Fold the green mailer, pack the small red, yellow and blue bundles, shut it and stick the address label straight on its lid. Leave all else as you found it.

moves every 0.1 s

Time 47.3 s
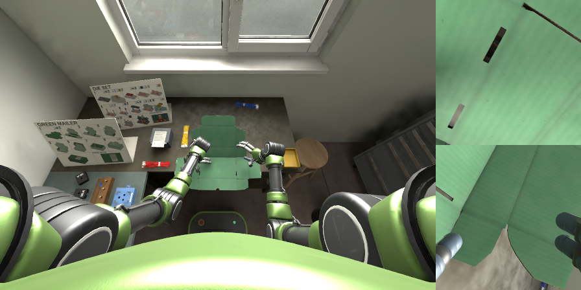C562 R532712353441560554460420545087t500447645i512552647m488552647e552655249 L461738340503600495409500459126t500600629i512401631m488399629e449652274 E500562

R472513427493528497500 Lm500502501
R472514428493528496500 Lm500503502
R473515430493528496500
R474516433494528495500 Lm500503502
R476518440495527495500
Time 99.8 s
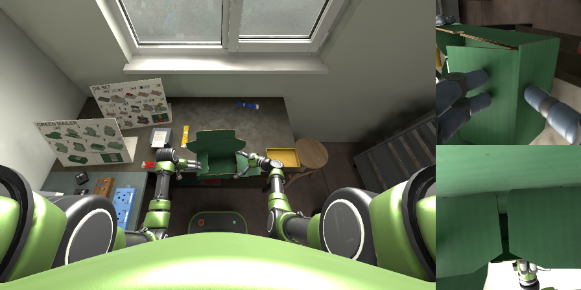C562 R522726342409541497504500400126t500416641i512578644m488580642e554655257 L467718332571570507430571503032t500524645i512472647m488477646e442655242 E500562

Rt500504501 L498524497500500489500i500502501
L494522498500501480500i500504500
Rt500504502 L494516498501501481500t500497499i500505498m500503499
Rt500499499i500497501m500501499 L495510499501501488500t500495499i500510497m500508498
R499499500t500502501i500493503m500498501 Lm500511497
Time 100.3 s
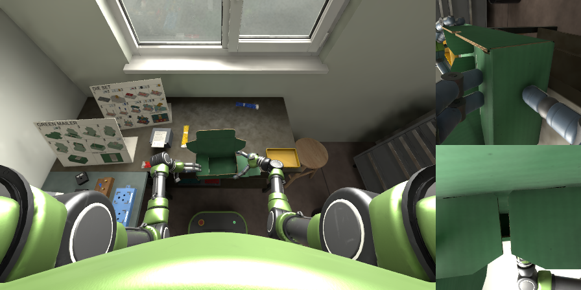C562 R522726342409541496504500400126t500416640i512578644m488581642e554655257 L466724332584553506446584504033t500521644i512470648m488472647e442655246 E500562

L500503499500500498500
Ri500495502
Rt500504503m500499501
Rt500505503 L502502498500500502500
L505503496499499510500
Rm500498501 L508505495499498518500
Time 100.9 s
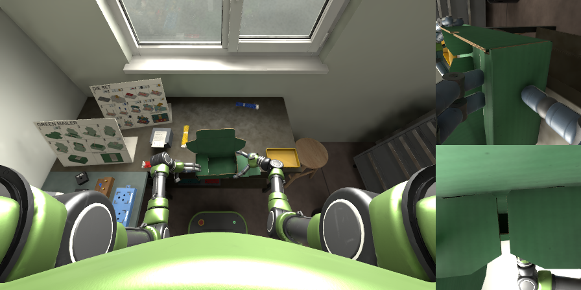C562 R522726342409541496504500400126t500416640i512577645m488581643e554655257 L466724332582556507443582503032t500521644i512471648m488473647e442655245 E500562

L510506493499497524500
Rt500506503i500495502m500497501 L511508493499497527500
L510508495498497528500i500506499
Rt500507503i500494502 L510509496498498528500
Ri500494503m500497502 L509510499498498528500i500503499m500504499
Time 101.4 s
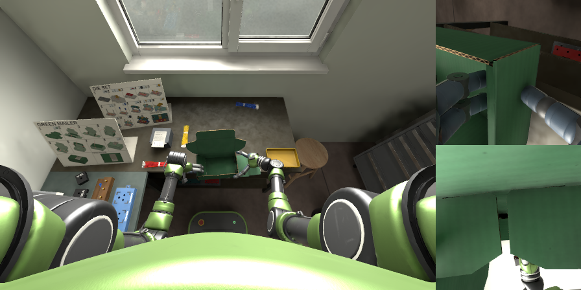C562 R522726342409541496505500400126t500417640i512577645m488580642e554655258 L469727331554584508416555499027t500520644i512476646m488477646e440655242 E500562

L509511499498498528500
Rt500508504i500491504m500494503 L509512500498498529500m500502500
Rt500509504i500490504 L509511500499498526500i500501500
Rt500507503i500491503m500494502 L507508500499499518500t500496499
Rt500506503i500493503m500497502 Lt500494499
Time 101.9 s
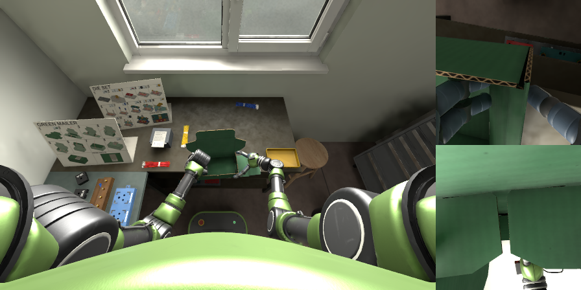C562 R522726342409541496505500400126t500418641i512577645m488579643e554655258 L471731330518598508402518496030t500524645i512477646m488478646e442655251 E500562

Rt500504502i500494502m500498501 Lt500492498m500502500
Rt500507503m500497501 L501503499500500500500t500490498i500502500m500503500
Ri500493503 Lt500490497
hold
Rt500510505i500490504m500495503 Lt500490497m500502499
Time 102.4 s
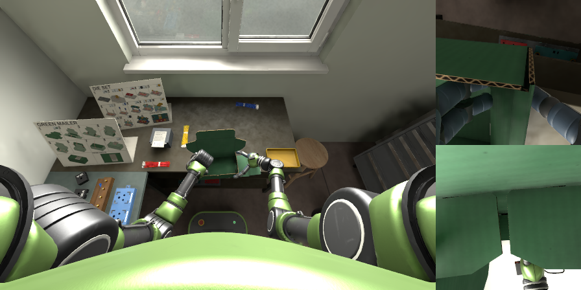C562 R522726342409541496505500400126t500418641i512577645m488580642e554655258 L471731330515599508401515496027t500523645i512478646m488479646e442655251 E500562

Rt500513506i500487505m500492504 L500502499t500486495i500505499m500506498
L498502499t500485495
Rt500511505i500489504m500494503 L497503499t500485495i500505499m500506498
Rt500508503i500492503m500496501 L496502499i500505499m500506499
Rt500505503i500494503m500498501 L495502499t500487496m500507498
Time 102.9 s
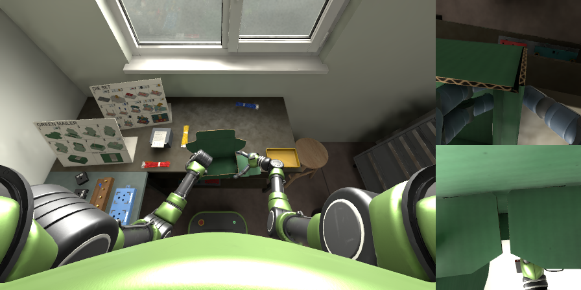C562 R522726342409541496505500400126t500418641i512577645m488580643e554655257 L470732330515599508401515496021t500519643i512479646m488481645e442655251 E500562

Rt500504502i500495502m500499500 L495502499t500486495i500508498m500510497
Rt500506503i500493503m500498501 L495503499t500486495i500510497m500512496
Rt500505502i500494502m500499500 L496503499t500486495i500512497m500513496
Rt500504502i500495502m500500501 L496503499500500498500t500485494i500512496m500514495
Ri500496502 L496502499500500495500
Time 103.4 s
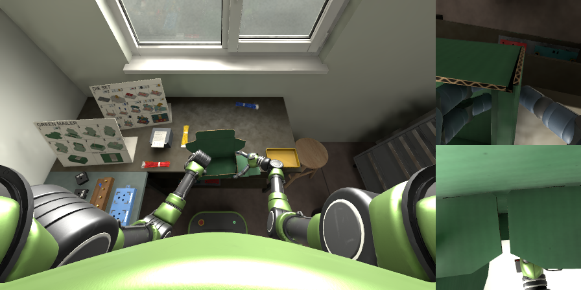C562 R521726342409541496504500400126t500417641i512577645m488580642e554655257 L469732330516598508401517496020t500516643i512478646m488480646e441655250 E500562

Rt500506503i500494503m500498502 L496502499500500491500t500484494i500514496m500516495
Rt500505502i500494502m500497501 L496502499500500489500i500515495m500517494
Rt500503502i500495502m500499500 L496502499501501488500
Rt500502501i500497501m500500499 L497502499501501487500t500484493i500517494m500519493
L497502499501500490500t500484493i500518493m500520492
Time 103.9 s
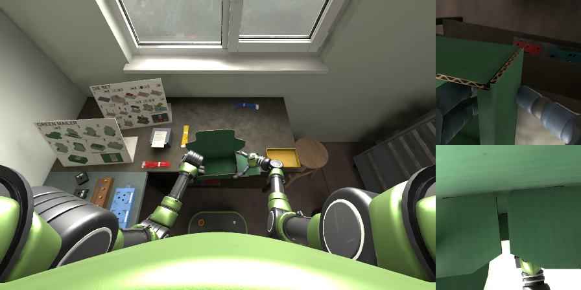C562 R522726342409541496504500400126t500417640i512577645m488581642e554655257 L468732330531595508405531498017t500514642i512479646m488480646e440655246 E500562

L499501499500500494500
Rt500504502i500496502m500499501 Lt500484493i500516494m500519492
Rt500507503i500493503m500495503
Rt500509504i500491503m500493503 Lt500485494i500509498m500513496
Rt500508503i500492503m500494502 Lt500484494m500512496
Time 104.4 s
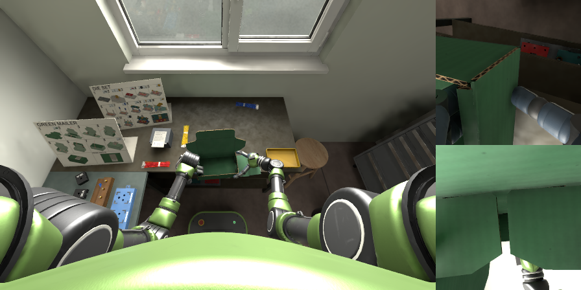C562 R522726342409541496504500400126t500418641i512577645m488580643e554655257 L468732330535593508407535498004t500510641i512488644m488489643e440655245 E500562

R498500498t500504502i500496502m500497501 L500499499500499501500t500487496i500506499m500510497
Rt500501500i500501500m500501500 L501500499500499504500t500490496i500505498m500509496
R500499498t500498499i500502499m500503499 L502501499499499507500t500492497i500505498m500508496
R506497499t500497498i500503498m500504498 L502501498499498509500i500504498
R514493500t500496498i500504498m500504497 L502502498499498510500t500493498i500503499m500507497
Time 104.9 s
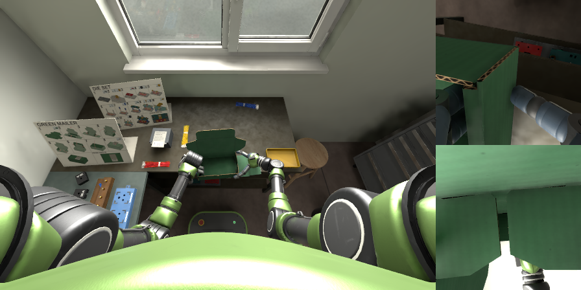C562 R522726342409541496504500400126t500415639i512579644m488582641e554655257 L468732330529595508404529496005t500509642i512487645m488488644e440655247 E500562

R522490500t500494496i500509494m500507495 L502502498499498511500t500492498i500505499m500509497
R527487501t500492495i500510493m500507495 L501502497499498511500
R527488501t500496498 L501503497499498511500
R522489501t500499499 L501503497499498509500i500506498m500510497
R513494500 L501502498499498506500
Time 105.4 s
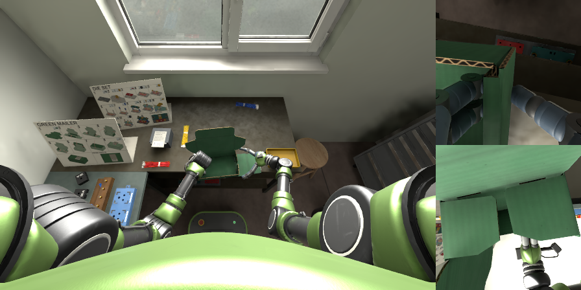C562 R533721342409541496504500400126t500408635i512590637m488590636e555655258 L468733329513599508401513494004t500509643i512487645m488488644e442655251 E500562

L500502498499499503500
hold
hold
hold
hold
R500499498
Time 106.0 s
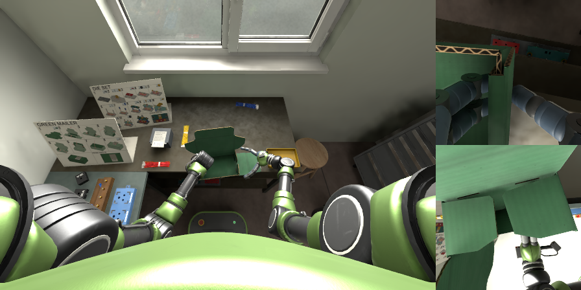C562 R534721342409541496504500400126t500409635i512590636m488590636e556655258 L469733329510599508401511493004t500510643i512487645m488489644e442655251 E500562

hold
hold
hold
R514498496509493497500t500501501i500497502m500499501
R529497493519486493500t500510507i500489508m500490507 Lt500485493i500511496m500513495
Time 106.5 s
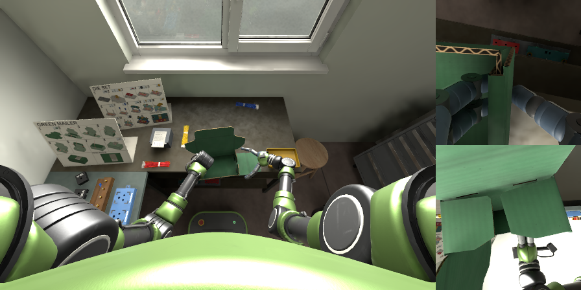C562 R536720341410543495509505400126t500409635i512589637m488590636e556655258 L469733329510599508401511493004t500510643i512487645m488489644e442655252 E500562

R537496491529477488500t500511508i500488508m500489508 Lt500482490i500513495m500516493
R535495490536472485500t500511508i500487508m500489508 L499502499t500481490i500514495m500517493
R523493491540468483500t500511506i500486505m500489506
R511491493542466482500t500513503i500487503m500487504
R498490495543465482500t500514501i500490501m500487502
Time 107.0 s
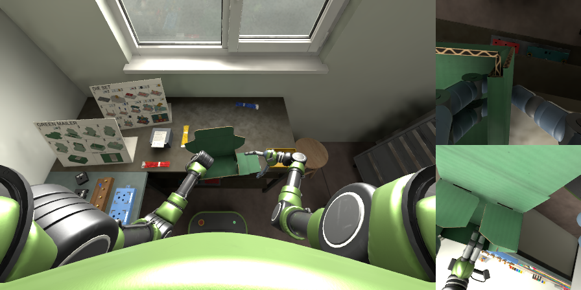C562 R548719337428568490554547430124t500429646i512569647m488571646e559654262 L468733329510599508401511493003t500509643i512488645m488489644e442655251 E500562

R488490497543465483500t500512500i500488500m500488501
R478490498543464484500t500512500i500488500m500488500
R472491499544463485500t500512500i500488500m500488500
R466491500544462486500t500512500i500488500m500489500
R462491501544461488500t500512500i500488500m500488500
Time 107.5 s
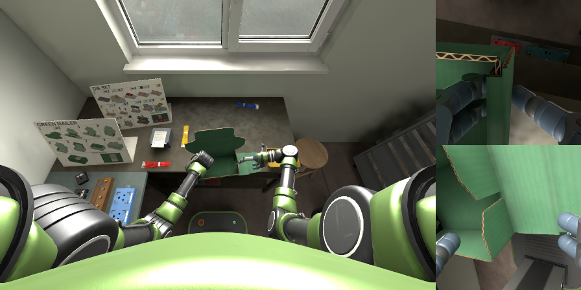C562 R538715338448585507586551505088t500447645i512551647m488553647e554655256 L469733329510599508401511493003t500509643i512488645m488489644e442655252 E500562

R458492502544459489500t500512500i500488500m500488500
R456493502543458491500t500512500i500488500m500488500
R455493503542457492500t500512500i500488500m500488500
R456494503540458493500t500512500i500488500m500488500
R460495503536461495500t500512500i500488500m500488500
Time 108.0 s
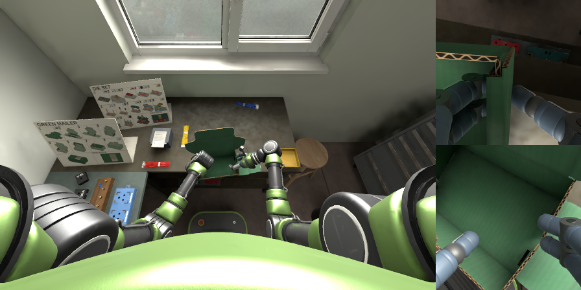C562 R519713340449581529563512577052t500465646i512534647m488536647e552655252 L469733329510599508401511493003t500509643i512488645m488489644e442655252 E500562

R464496502531465496500t500512500i500488500m500488500
R468497502528468497500t500512500i500488500m500488500
R470498502527469497500t500512500i500488500m500488500
R471498502526468497500t500512500i500488500m500487500
R471499502526467497500t500511500i500489500m500487500
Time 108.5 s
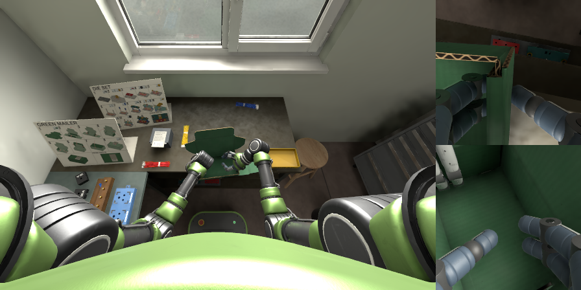C562 R505711341437570533519472594017t500483646i512516647m488518647e552655254 L469733330510599508401511493003t500509643i512488645m488489644e442655252 E500562

R470499502526466497500t500506500i500494500m500494500
R470500502526466497500t500504500i500495500m500494500
R470500502526465497500t500506498i500495498m500495498
R471500502526464497500t500501500i500498500m500497500
R470500502527462497500m500499500
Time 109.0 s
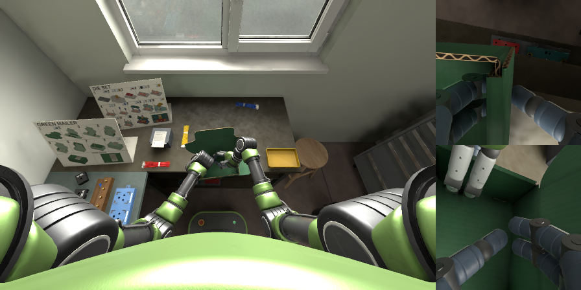C562 R492711342425562522471438573003t500490645i512509646m488510646e550655259 L469733329510599508401511493003t500509643i512488645m488489644e442655252 E500562

R470501501527461497500
R468502501529459496500
R466503501531457495500
R468503500530458495500
R471502500527463496500
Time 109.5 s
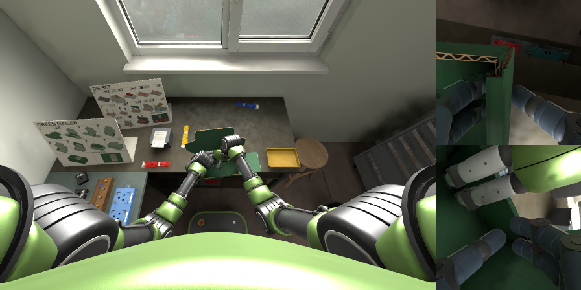C562 R478713342422562501438422512004t500489646i512510647m488510647e546654265 L469733329510599508401511493003t500509643i512488646m488489644e442655252 E500562

R478503499520473497500
R484504499513483498500
R489510498507491499500
R492514498
R495515498
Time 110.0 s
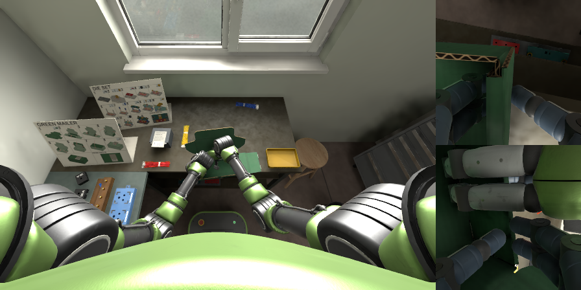C562 R472717342424564494437424486004t500489646i512510647m488510647e543653267 L469733329510599508401511493003t500509643i512488646m488489644e442655252 E500562

R498514499 L499502498500499500500
R501512500 L500503497500498499500
R504514498 L501504497500497499500
R505516497i500497499m500497499 L501505496499497499500
R505518496i500494498m500494498 L501505496499497499500
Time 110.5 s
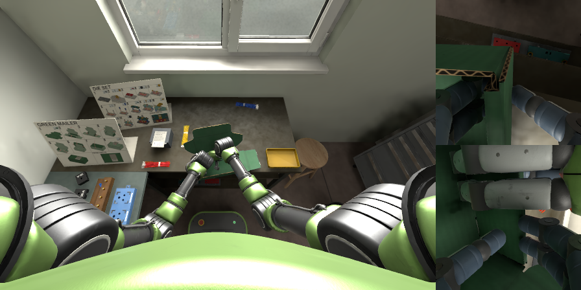C562 R473720344422563495438423486013t500489646i512519648m488518649e543653268 L469733330511599509401512490003t500509643i512488645m488489644e442655252 E500562

Ri500490498m500491497
R502514494i500486497m500487496
Ri500482496m500483495
Ri500479495m500481494
Ri500476494m500479493
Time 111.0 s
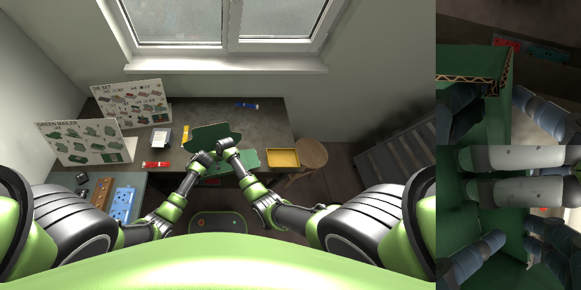C562 R473721344422562495439422486016t500489646i512522649m488521650e543653269 L469732330511599509401512488003t500509643i512488645m488489644e442655252 E500562

Ri500474493m500477492
R500508493i500473492m500476491 Lt500483491m500515493
R499503493i500472491m500475490 L501503496t500484492i500512495
R498497493i500472491m500476490 L500502496
R499493493i500474490m500478490 L500501496t500485493m500514494
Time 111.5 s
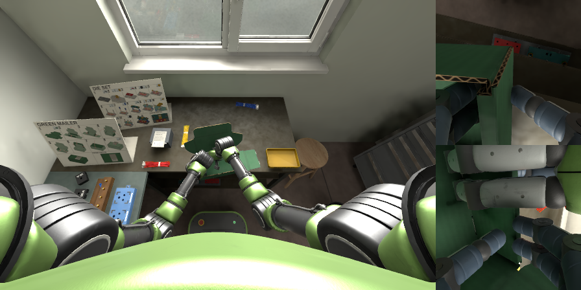C562 R472718343422562494439422486003t500489646i512511648m488507645e543653268 L469732329511599508401512489003t500509642i512487646m488489645e443655252 E500562

R505489494i500476490 Lt500486494
R514484496m500502501 L500500497
R528480497i500491495m500512505 Li500512496m500514494
R543477498i500511504m500513506
R555478497i500514505 L499500499500501500500
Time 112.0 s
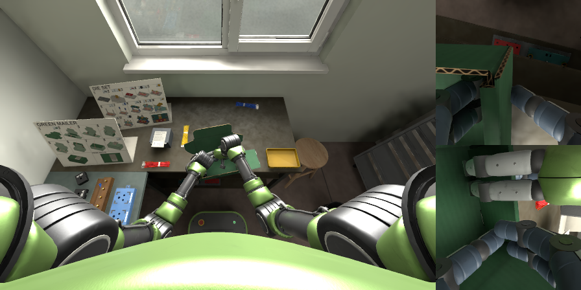C562 R483711342424564494437424486000t500488646i512499643m488507645e546654263 L469732329511599508401512489004t500509643i512487646m488489645e442655251 E500562

R560478497i500513505m500505502 L499500500500502500500
R557480497i500508503 L498500501500504500500
R550482498 L497501503500507500500
R537487498 L496501505500509500500
R521493499 L496501505501509500500
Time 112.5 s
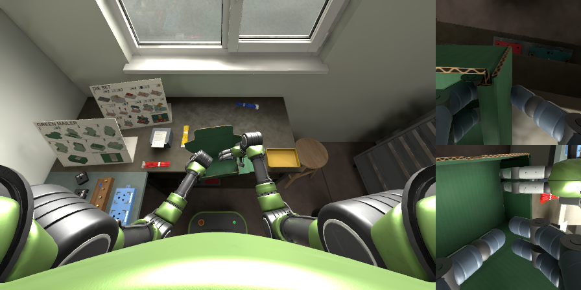C562 R504703341423564494437423486004t500488646i512509647m488510647e551655257 L468732330512599507401512497004t500508643i512486646m488489645e442655251 E500562

L497501506501509500500
L497501505500510500500
L497501505500508500500
L498501503500505500500t500487494i500513494
hold
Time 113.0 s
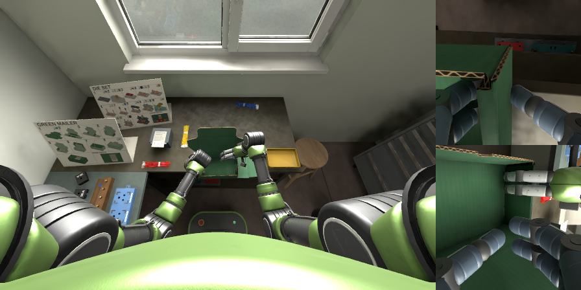C562 R505703341423564494437424486004t500488646i512509647m488510647e551655257 L467732332513599505401513508003t500508643i512487646m488489645e442655251 E500562

hold
hold
R525505489500505503500t500492500i500509500m500508500 L500500499t500494497i500506498m500507497
R549510479500509506500t500488500i500514500m500513500 L500499499t500501500i500501500m500501500
R565516473499513508500i500512500 Lt500502500i500499500m500499500
